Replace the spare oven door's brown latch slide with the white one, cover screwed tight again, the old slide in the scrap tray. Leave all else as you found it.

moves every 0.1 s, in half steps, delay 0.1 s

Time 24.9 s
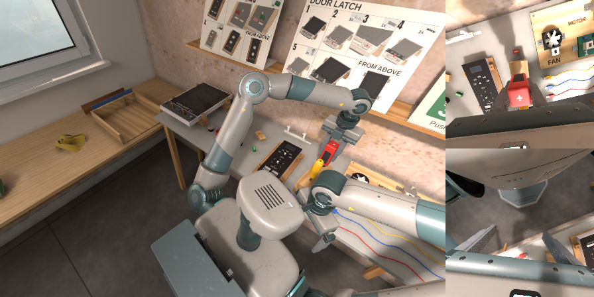C547 R574674324504600501474500597128e628587264 L614661395500600500569500427042e529591408

R531430567496540528486e534528505 L494376498499498502500
R530428569498540529500e529524506 L473382501496486507500
R532426569500540529495e525522507 L448390502490472512500
R532426571502540530500e523520507 L416400503481454515500
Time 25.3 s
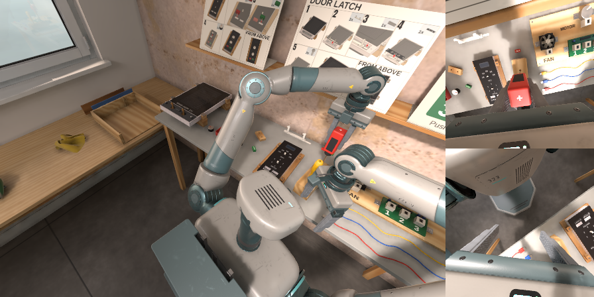C547 R579663335488599499496500600109e633591264 L612642396498600498572500430042e529588403

R531424573503540528495e519516507 L393408503474440518500
R531424575504540528500e516514511 L384418492470432518500
R533424576506540529495e514512510 L386430476468430516500e415492543
R533424576509540527500 L397450446467432514500e408502555
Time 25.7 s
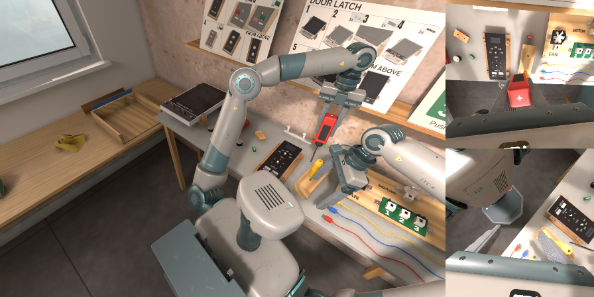C547 R584650347472596505519500598099e636594266 L596628395493598483590499457042e520584403

R535424576511542528495 L410468421466436509500e403510562
R534424578511542526500 L429482411467436507500e407520563
R536424579513540527496 L450486419465436505500e415524559
R536424579516540525500 L481484457465434500500e430536565
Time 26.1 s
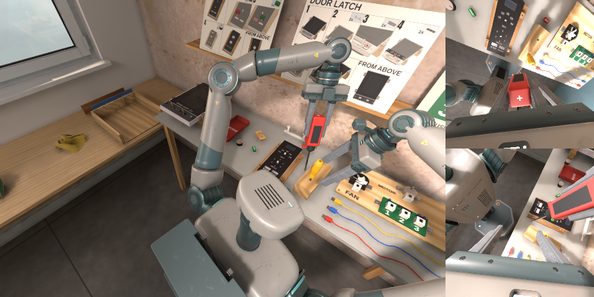C547 R590638360460590518541500591090e637595267 L583623384498593464600499493042e504584412

R538424579518540526495 L507478496461430497500
R538422579518542524500 L533470536460428493500
R540420580520542524495 L549466564462426489500e449548563
R540420580521542522500 L558462581463426483500
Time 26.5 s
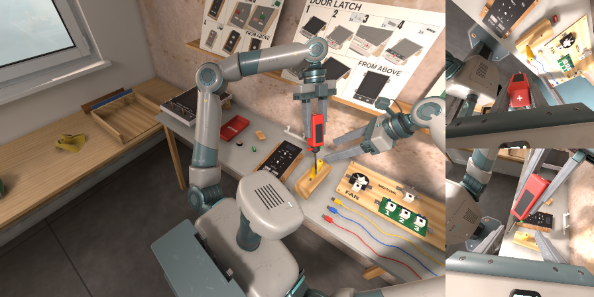C547 R596626373453581536561500579080e637595268 L584619383517584448595500531042e493589421

R539424575521538521500 L557462585468430481500
R528444554517528513500 L542472564477448485500
R515468527510516507500
hold
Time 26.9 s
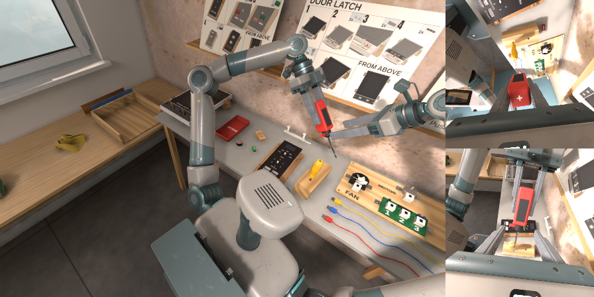C547 R602615385454572552575500566080e637595269 L592614396543572446578501563042e484596429

L502494499
L501496498
hold
hold
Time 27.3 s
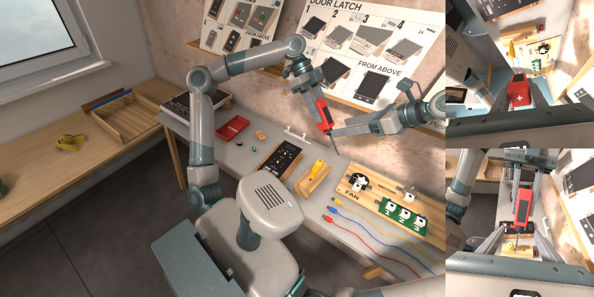C547 R603614385454571554576500565080e637595269 L593614397545571446576501565042e483596429

hold
R500498494 L502498494
hold
hold
hold
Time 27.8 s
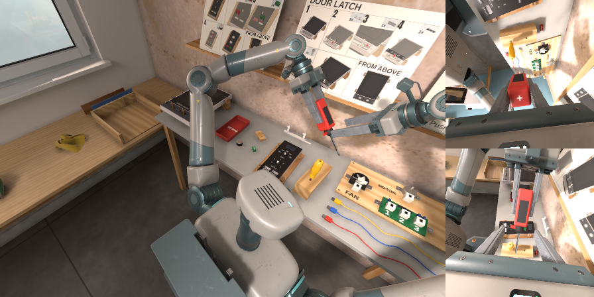C547 R603614385454571554576500565080e637595268 L593614396545571446576500565042e483596429

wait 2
B500504502
B500512507
R496500501 L496496501499500498500 B499521512
B499529517
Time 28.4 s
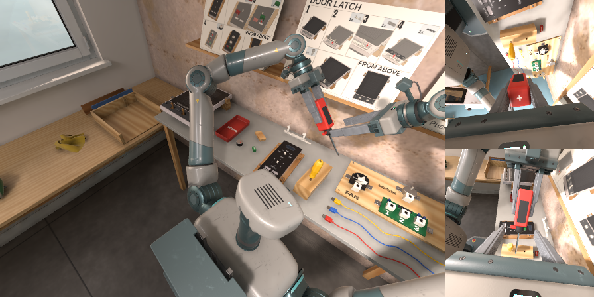C547 R601614386454570554576500565080e636595271 L592614398545572447576501565042e481596430

L490496506 B499536522
B499543526
B498550530
B498556534
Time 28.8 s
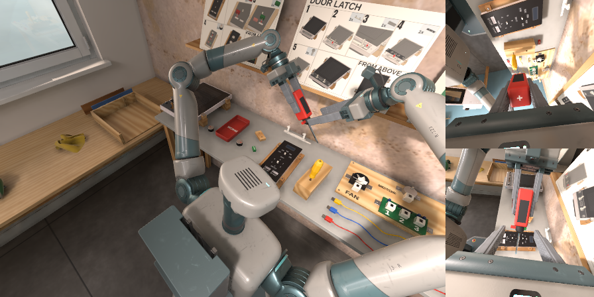C547 R585614404451571551571500570080e627595290 L575614414549571449571500570042e462597439

B497561537
B497565539
B497568541
B497569542
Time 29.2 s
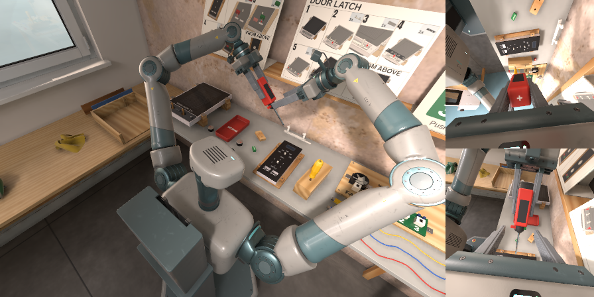C547 R555614430445571545563500577080e609595321 L544614439555571455563500577042e429597452

B496570543
B496571543
B496570542
B497568541
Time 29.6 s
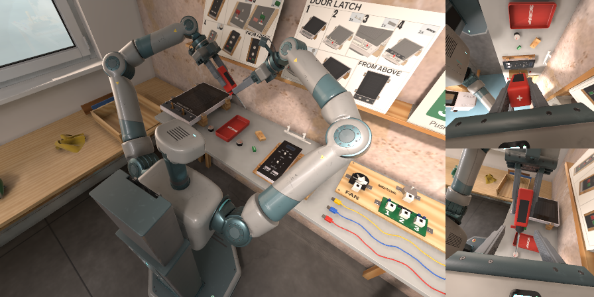C547 R516614456440571537553500585080e584595355 L504614464560571462553500585042e388597462

B497564539
B497560536
B498555534
B498550530
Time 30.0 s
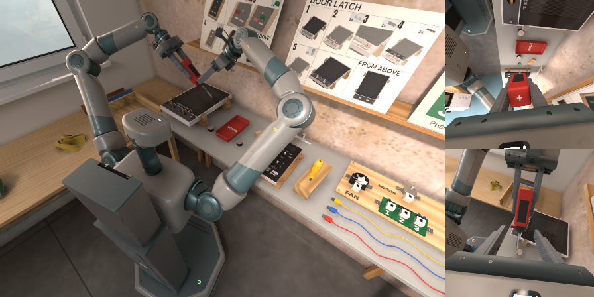C547 R477614476436571530543500590080e557595383 L464614482564570470543500590042e350597466

B498543526
B499535522
B500527517
B500520512
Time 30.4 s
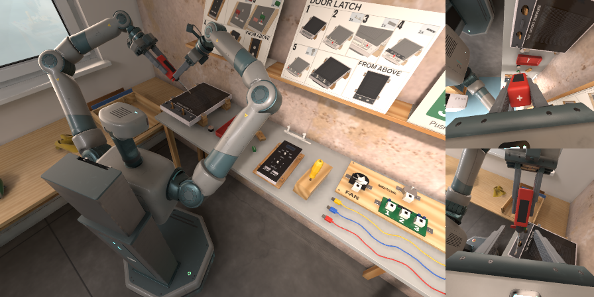C547 R449614486434571525535500594080e537595401 L436614491567570475535500594042e324597466

B500512507
hold
hold
hold
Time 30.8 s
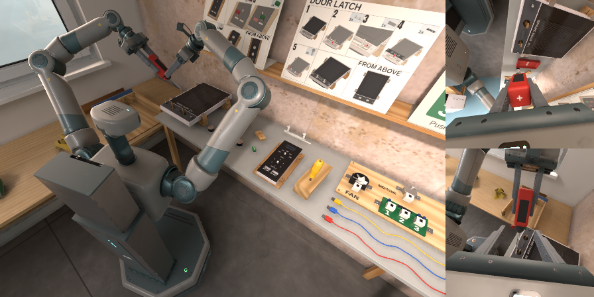C547 R441614489434571523533500594080e531595406 L427614494567570477533500594042e316596466

hold
L496496499500500500500
hold
hold
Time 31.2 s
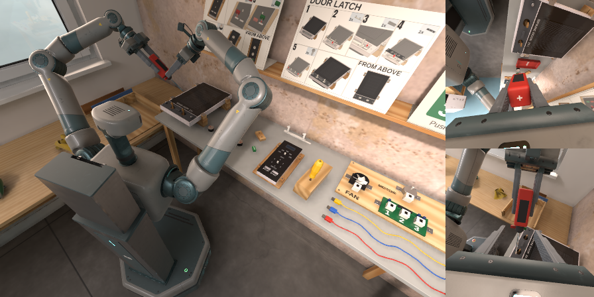C547 R442614489433571523533500594080e531595406 L428614494567571477533500594042e316597466

hold
R485518502
R470536510
R456552515
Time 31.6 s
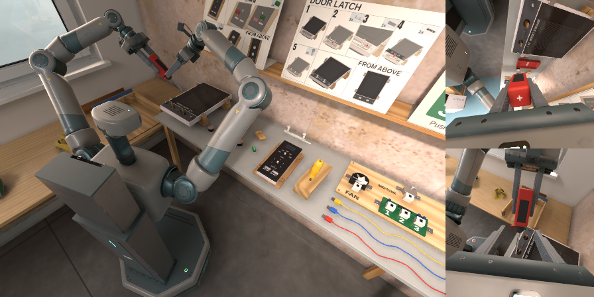C547 R441615489433571523533500594080e531595406 L428614494567571477533500594042e316596466

R458554517
R469542520
R485526523
R499510527
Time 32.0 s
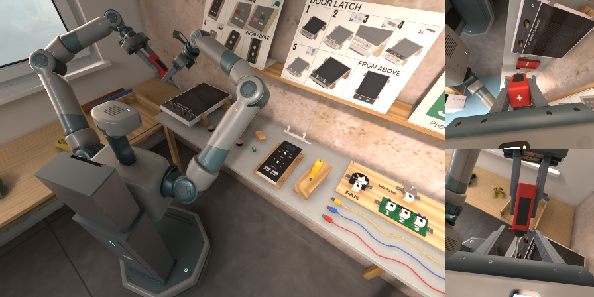C547 R435623492434571523533500594080e529596410 L428614494567571477533500594042e316596466

R507502527
R507500519
R504498509
R497498489e497494495
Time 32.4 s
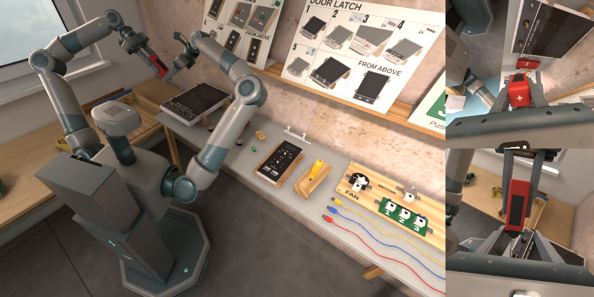C547 R435625496433571523533500594080e528598414 L428614494567571477533500594042e316596466

R494496477
R492498477
R496498484
hold
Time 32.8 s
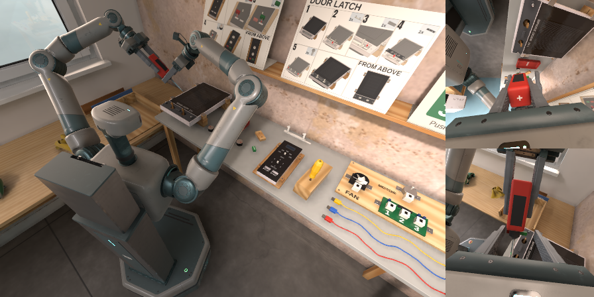C547 R434625494433571523533500594080e528597412 L428614494567571477533500594042e316596466

hold
hold
hold
R527470485 L520512489504500514500
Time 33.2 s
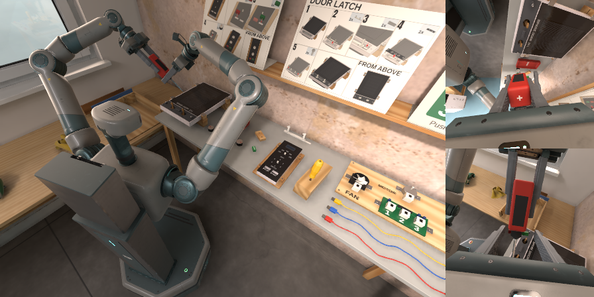C547 R434625494433571523533500594080e528597411 L428614494567571477533500594042e316596466

R553444473 L538530482511500528500
R578438451 L557542475514502537500e596460498
R588450431 L566546473517502542500e608460499
R588470417 L563546474517502542500
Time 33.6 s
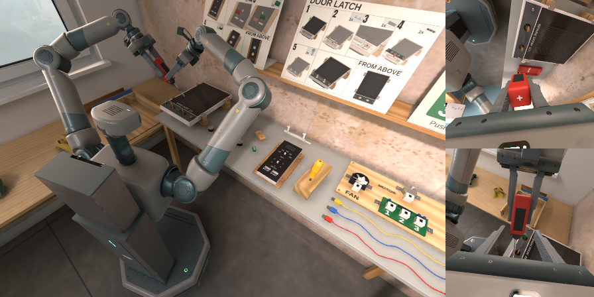C547 R442617490433571524533500594080e531597408 L434619492555581480533500594042e324592465

R584482407e563516418 L561544476517500542500
R584490403e562522414 L559544475517500542500
R582492401e560528413 L561542476517500542500
R583492399e559534417 L559544475517500542500
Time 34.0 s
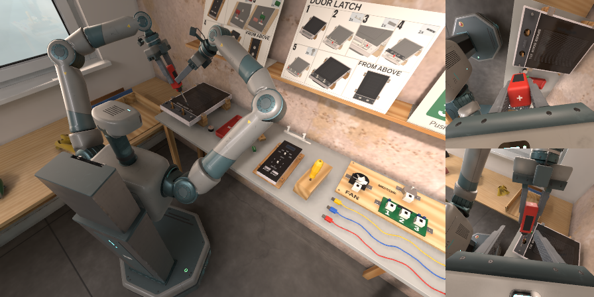C547 R457615475433570524533499594080e542599394 L444627488533593488534500594042e343585463

R582490401e556538418 L560542478517502542500
R582492401e552540419 L558542477515502542500
R582490401e547542422 L554538478516500540500
R582492401 L538528482511500528500
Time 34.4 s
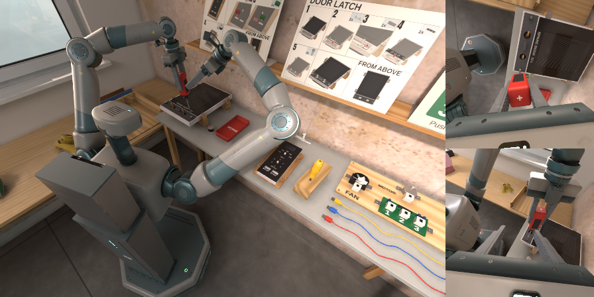C547 R471613459433570524533499594080e552605379 L455634484510599496535500594042e366581458

R577492405e545556442 L520514489506500516500
R553494432e535546466 L503502497503500505500
hold
hold
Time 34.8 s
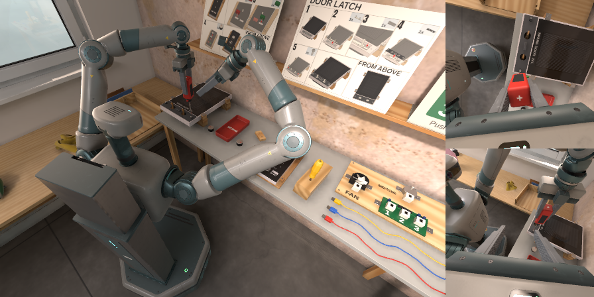C547 R483612445433570524533499594080e559613369 L459637483500600500535500594042e379582455

hold
hold
hold
hold
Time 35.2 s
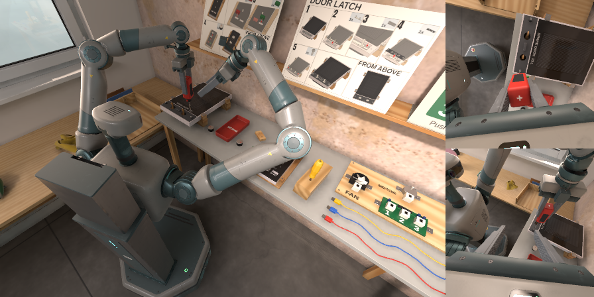C547 R484612445433571523533500594080e560614368 L459637483500600500535500594042e379582455

hold
R494498500 L494496500
hold
hold
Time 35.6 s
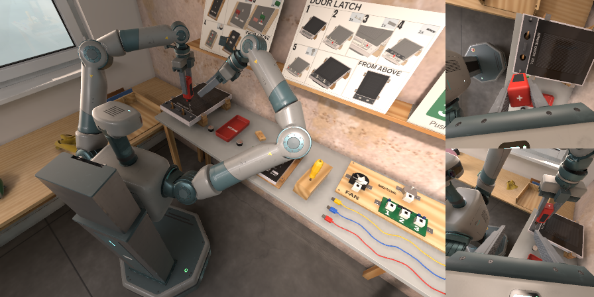C547 R483612445433571523533500594080e560614368 L458637483500600500535500594042e379582454

hold
R496498499
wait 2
L496504499
L498514499
L498520499
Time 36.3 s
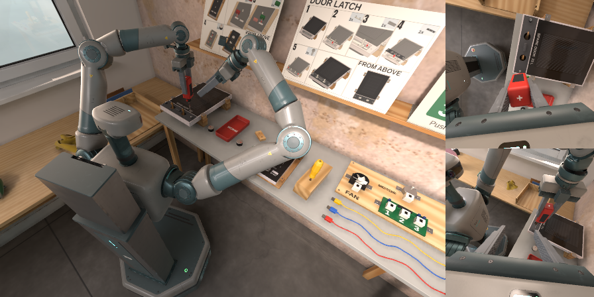C547 R483612445433571523533500594080e560614369 L458638483500600500535500594042e379582455

L498522499
L496520499500500500500
L496520499
hold
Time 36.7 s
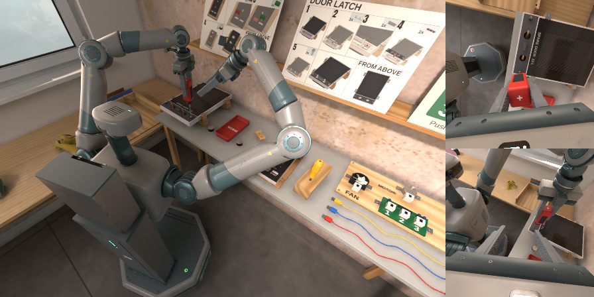C547 R483612445433571523533500594080e560614369 L458641483500600500535500594042e378582456

hold
hold
L498516499
hold
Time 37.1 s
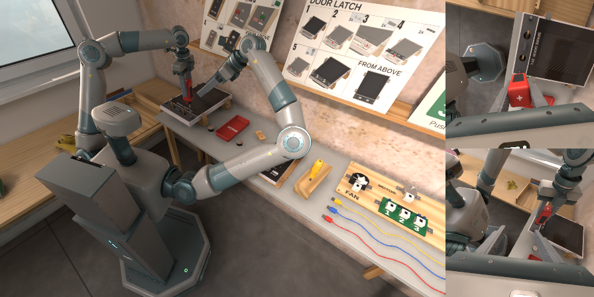C547 R483612445433571523533500594080e560614369 L458641483500600501535499594042e378582456

hold
hold
L498516499
hold
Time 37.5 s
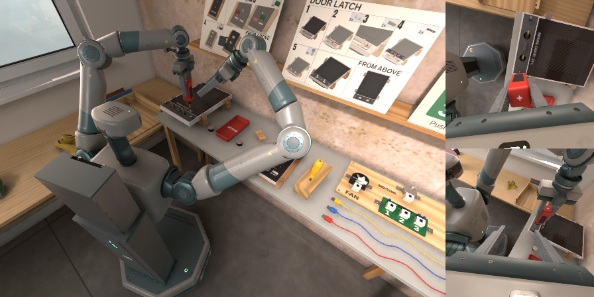C547 R483612445433571523533500594080e560614369 L458641483500600501535499594042e378582456

hold
hold
hold
hold
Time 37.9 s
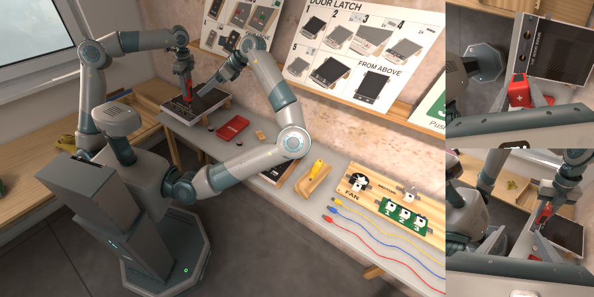C547 R483612445433571523533500594080e560614369 L458641483500600501535499594042e378582456

hold
hold
hold
hold
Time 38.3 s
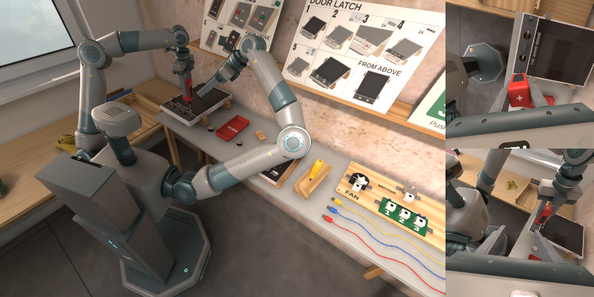C547 R483612445433571523533500594080e560614369 L458641483500600501535499594042e378582456

hold
hold
hold
hold
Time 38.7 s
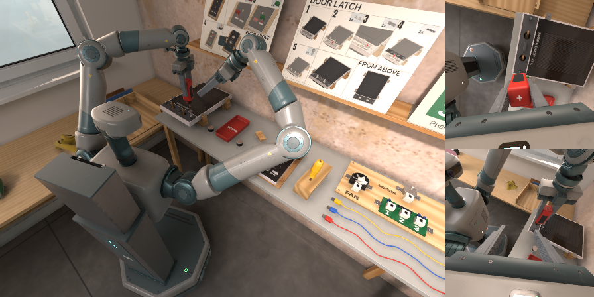C547 R483612445433571523533500594080e560614369 L458640483500600501535499594042e378582456

hold
hold
hold
hold
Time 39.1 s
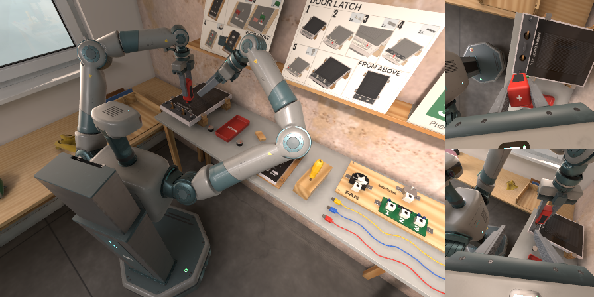C547 R483612445433571523533500594080e560614369 L458640483500600501535499594042e378582456

hold
hold
hold
hold
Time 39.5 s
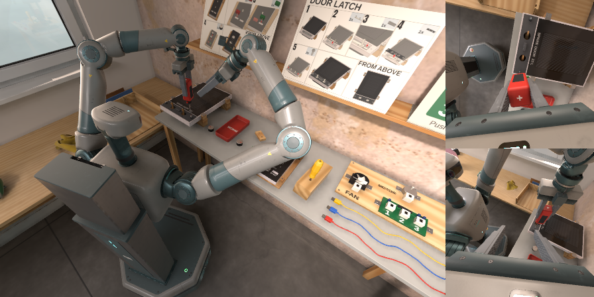C547 R483612445433571523533500594080e560614369 L458640483500600501535499594042e378582456

hold
hold
hold
hold
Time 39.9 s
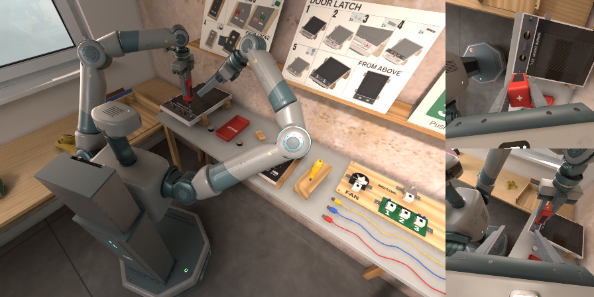C547 R483612445433571523533500594080e560614369 L458640483500600501535499594042e378582456

hold
L498494499
L498466501e515498492
L493442504
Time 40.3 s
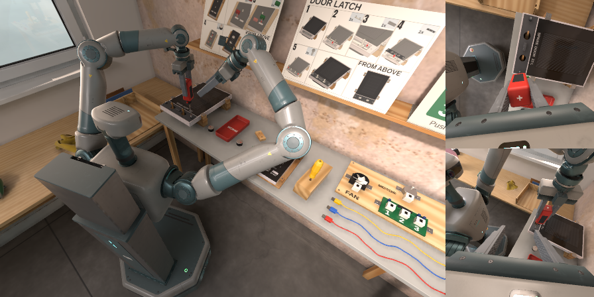C547 R483612445433571523533500594080e560614369 L458640483500600501535499594042e378582456

L480422511
L451434532
L425454558
L405474577e445508532
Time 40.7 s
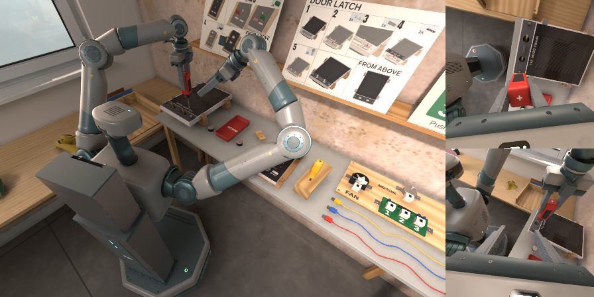C547 R483612445433571523533500594080e560614369 L456631485500600500535500594042e378581454

L397486585e438510535
L397496585e436512534
L398506581e435516538
L398522581e432520541
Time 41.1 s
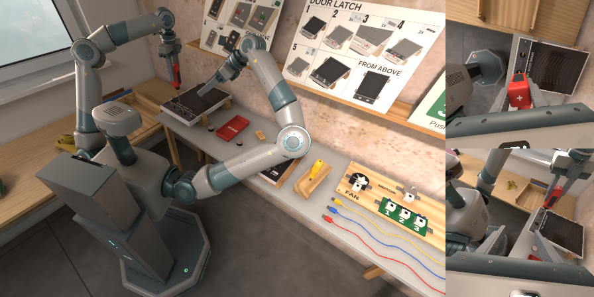C547 R483612445433571523533500594080e560614369 L440628499500600500535500594042e368583460

L400534582e432526541
L399542584e432528541
L405542577
L433530554
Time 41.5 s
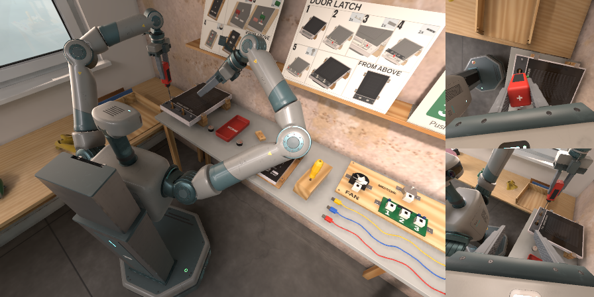C547 R483612445433571523533500594080e560614368 L424633512500600500535500594042e356586466

L461516528
hold
hold
hold
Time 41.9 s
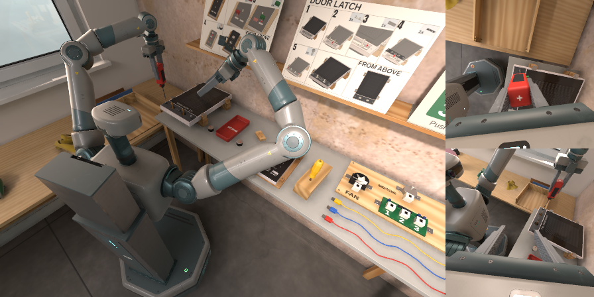C547 R483612445433571523533500594080e560614368 L416637519500600500535500594042e350589469

hold
L496506499
L496514499
L496520499
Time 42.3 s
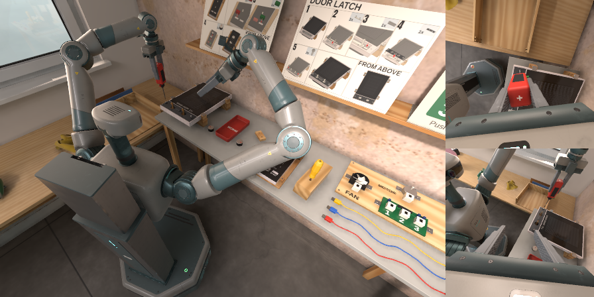C547 R483612445433571523533500594080e560614368 L416637519499600500535500594042e350589469

L496522499
L496522499
L498520499
L498514499
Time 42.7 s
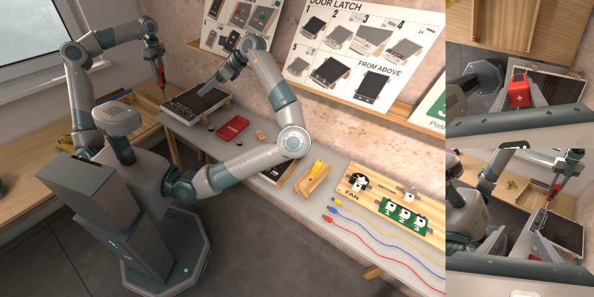C547 R483612445433571523533500594080e560614368 L416641520500600500535500594042e348590470

L498516499
hold
hold
hold
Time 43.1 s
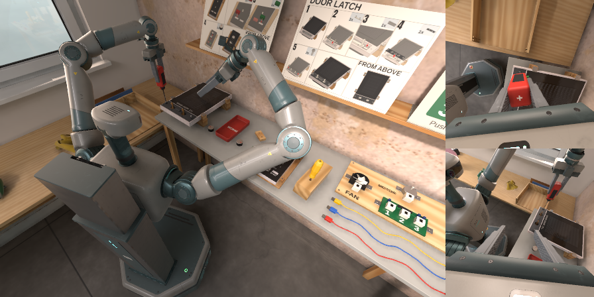C547 R483612445433571523533500594080e560614368 L416641519500600501535499594042e348590470

hold
hold
hold
hold
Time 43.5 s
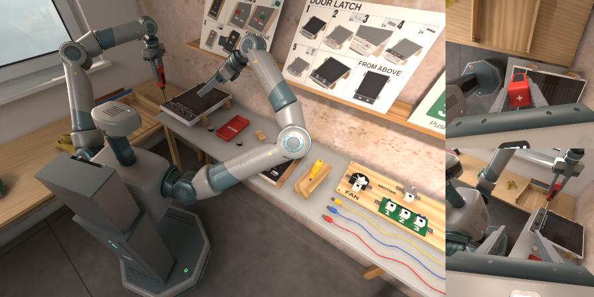C547 R483612445433571523533500594080e560614369 L416641519500600501535499594042e348590470

hold
hold
hold
hold
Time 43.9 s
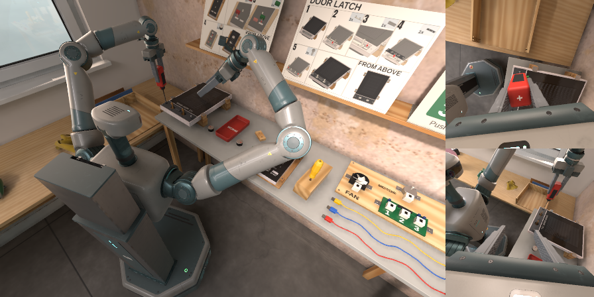C547 R483612445433571523533500594080e560614369 L416641519500600501535499594042e348590470

hold
hold
hold
hold
